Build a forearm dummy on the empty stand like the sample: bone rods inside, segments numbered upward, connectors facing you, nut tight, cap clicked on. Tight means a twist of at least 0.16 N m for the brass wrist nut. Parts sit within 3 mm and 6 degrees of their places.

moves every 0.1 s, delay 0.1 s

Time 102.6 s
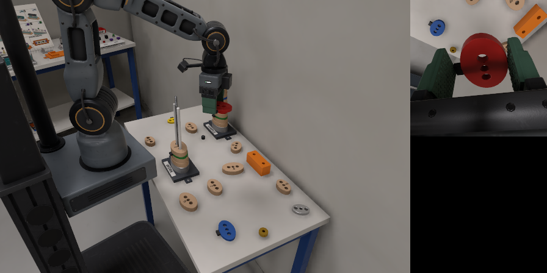C534 R506603445500600499537501593062e428525439

R475478519500520500500
R473480521500520501500
R470484523501520501500
R469489524501519501500
R468497525500519501500
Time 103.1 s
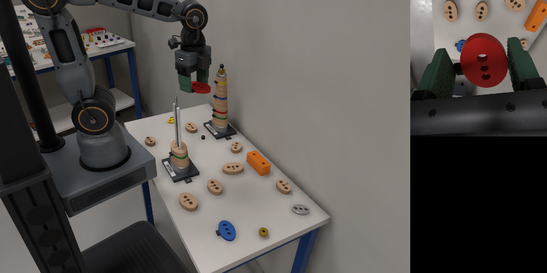C534 R492593456500600500568500574062e412525436

R467505526500519500500
R470517524500519500500
R476525520501517501500
R485526513501513501500
R493521507501508500500
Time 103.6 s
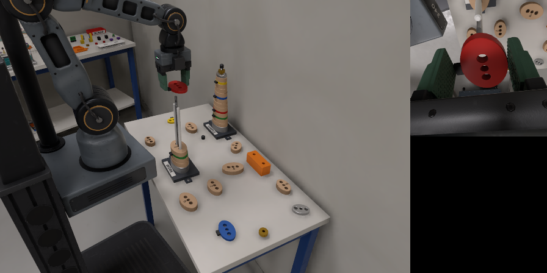C534 R477600468500600500588500548062e405527430

R498512502
hold
hold
hold
R500502500500500500509
R500504500
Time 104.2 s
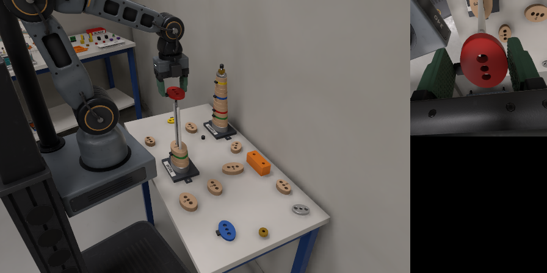C534 R476604469500600501590500544062e405527429

R500505500
R500506500
R500508500
R500510500
R500509500503500502500
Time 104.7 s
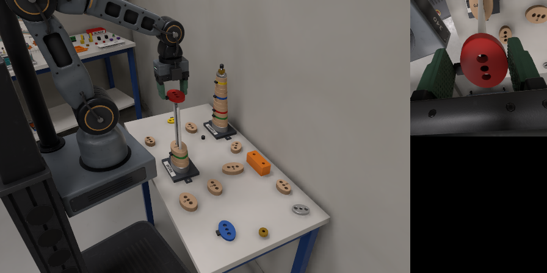C534 R476607469500600501590500544062e406527430

R499507500507500504500
R499508500512500506500
R499510500515500507500
R500511500517500508500
R500510500516500508500
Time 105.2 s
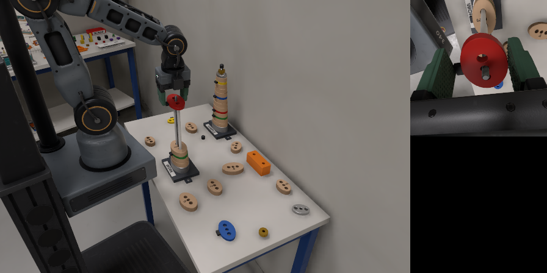C534 R476612469492598516590500544062e408526433

R500511500517500508500
R500511500517500508500
R500508500517500508500
R500504499517500508500
R500502499517500508500
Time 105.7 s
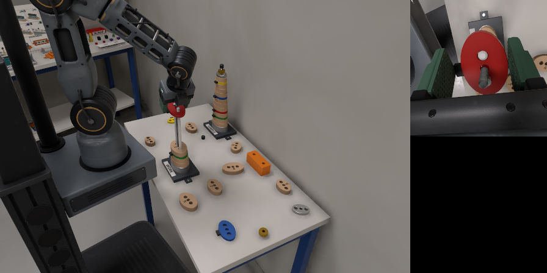C534 R476617468478587545590500544062e417525438

R500500499517500508500
R500500499517499508500
R500500499517499509500
R500500498517500509500
R500502498516500508500
